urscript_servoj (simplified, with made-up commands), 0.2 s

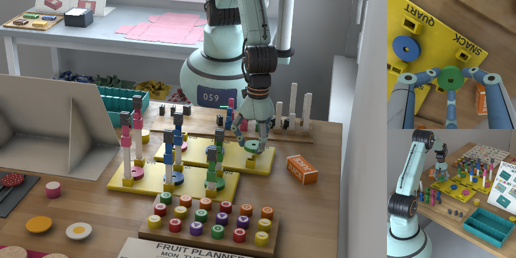R joints -20 40 84 -3 50 -67, 532 193 60, 0 -1 -100, 2 100 -1, 47, tips 0 -32 146, 26 15 146, -29 16 146. Torso joints 291. Base. Camera 1990 338 862, -87 -19 -46, -22 98 1
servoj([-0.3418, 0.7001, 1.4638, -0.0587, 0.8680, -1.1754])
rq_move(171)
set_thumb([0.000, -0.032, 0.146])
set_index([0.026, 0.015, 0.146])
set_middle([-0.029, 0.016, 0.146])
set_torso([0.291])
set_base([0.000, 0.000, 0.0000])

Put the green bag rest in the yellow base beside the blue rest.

servoj([-0.3416, 0.7005, 1.4667, -0.0585, 0.8589, -1.1730])
rq_move(197)
set_thumb([0.000, -0.022, 0.143])
set_index([0.013, 0.008, 0.141])
set_middle([-0.015, 0.008, 0.141])
set_base([0.000, 0.000, 0.0001])
